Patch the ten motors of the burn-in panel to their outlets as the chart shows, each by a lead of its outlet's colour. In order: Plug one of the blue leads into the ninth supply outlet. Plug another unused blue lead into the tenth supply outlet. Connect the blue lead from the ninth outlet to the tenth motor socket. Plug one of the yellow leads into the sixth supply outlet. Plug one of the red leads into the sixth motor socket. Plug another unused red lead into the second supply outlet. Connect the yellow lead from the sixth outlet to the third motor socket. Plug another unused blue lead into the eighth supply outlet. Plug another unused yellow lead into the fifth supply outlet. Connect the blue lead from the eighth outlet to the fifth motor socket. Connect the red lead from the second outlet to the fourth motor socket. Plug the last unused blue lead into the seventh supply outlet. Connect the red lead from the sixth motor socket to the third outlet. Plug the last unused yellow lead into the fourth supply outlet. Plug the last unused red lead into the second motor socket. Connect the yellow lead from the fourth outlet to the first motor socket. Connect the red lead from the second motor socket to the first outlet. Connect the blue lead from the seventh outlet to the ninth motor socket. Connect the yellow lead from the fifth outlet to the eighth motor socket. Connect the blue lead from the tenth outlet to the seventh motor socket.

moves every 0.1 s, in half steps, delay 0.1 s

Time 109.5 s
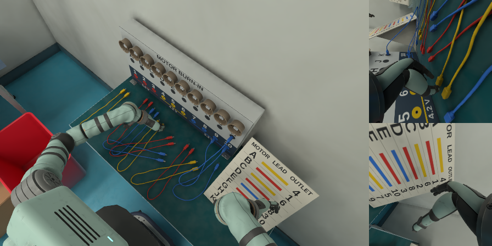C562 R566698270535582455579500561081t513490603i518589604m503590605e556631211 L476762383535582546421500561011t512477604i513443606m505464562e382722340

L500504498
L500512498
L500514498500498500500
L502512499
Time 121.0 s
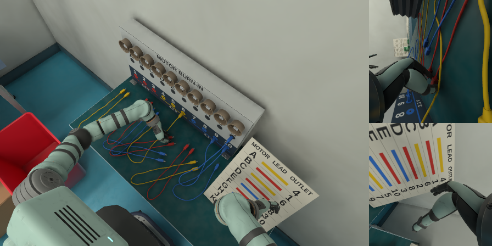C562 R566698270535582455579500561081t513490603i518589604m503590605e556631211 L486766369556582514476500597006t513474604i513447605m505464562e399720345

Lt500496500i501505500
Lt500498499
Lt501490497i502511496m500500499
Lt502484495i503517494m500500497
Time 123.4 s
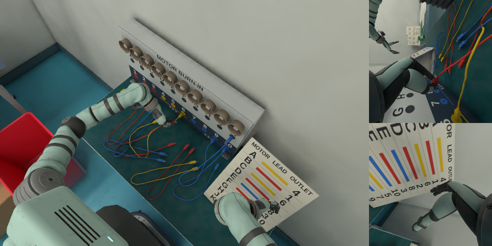C562 R566698270535582455579500561081t513490603i518589604m503590605e556631211 L489735374555582517457510590001t509471604i515452606m505462553e396709352

L511462523490474491500
L511462523490474491500
L511462523490474491500
L511462525490474491500
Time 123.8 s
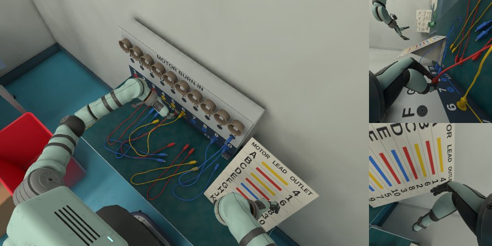C562 R565698270535582455579500561081t513490603i518589604m503590605e556631211 L492727380556580521441521578002t510471605i514452606m505463552e395708353

L512464526492474490500
L516478528494478492500t502486495
L522498530497488495500
L520506521t502485495i503515494
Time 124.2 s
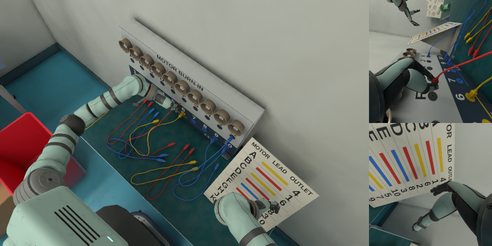C562 R565698270535582455579500561081t513490603i518589604m503590605e556631211 L495721387557578526430530564002t511472605i514452606m505463552e396707353

L510504509500498500500t503482493i503518492
Lt503484495i502516494
Lt503487496i500513495
hold
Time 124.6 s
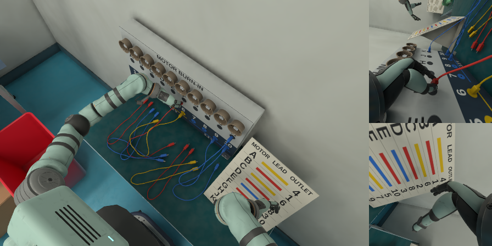C562 R566698270535582455579500561081t513490603i518589604m503590605e556631211 L498722390557578526428531563001t508471604i516452606m505463552e400707353

hold
hold
L499496498
hold
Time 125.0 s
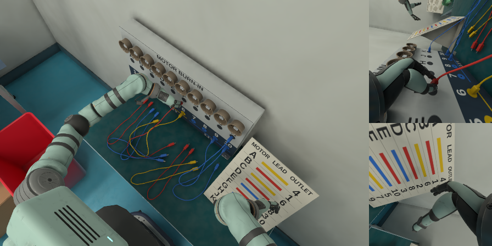C562 R565698270535582455579500561081t513490603i518589604m503590605e556631211 L498722390557578526428531563001t508471604i515452606m505463552e400707353

hold
hold
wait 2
L497498495
L488500483502500500500
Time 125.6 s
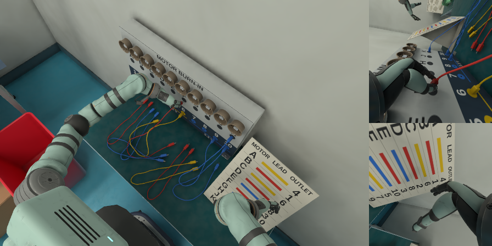C562 R566698270535582455579500561081t513490603i518589604m503590605e556631211 L498722390557578526428531563001t508471604i515452606m505463552e400707353

L479508468503500503500t505487496
L484538461508500508500t506485495i501514494
L495568460513500515500t506483494i501517492
L501580459514500518500t505485495i501514494
